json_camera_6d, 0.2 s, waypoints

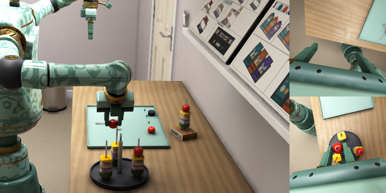R -100 80 1477, -10 67 73, 99 -1 15, 30. L -252 -290 2154, -6 94 34, 12 34 -93, 110. Base. Camera 771, 5 -94 -34
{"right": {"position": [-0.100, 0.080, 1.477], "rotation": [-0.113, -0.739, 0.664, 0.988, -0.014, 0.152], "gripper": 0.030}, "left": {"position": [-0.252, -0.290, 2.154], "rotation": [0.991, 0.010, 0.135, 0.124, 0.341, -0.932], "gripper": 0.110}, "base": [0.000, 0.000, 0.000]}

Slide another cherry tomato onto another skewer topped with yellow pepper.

{"right": {"position": [-0.118, 0.108, 1.432], "rotation": [-0.109, -0.731, 0.674, 0.988, -0.003, 0.157], "gripper": 0.020}, "left": {"position": [-0.252, -0.291, 2.154], "rotation": [0.991, 0.009, 0.135, 0.124, 0.342, -0.931], "gripper": 0.110}, "base": [0.000, 0.000, 0.000]}
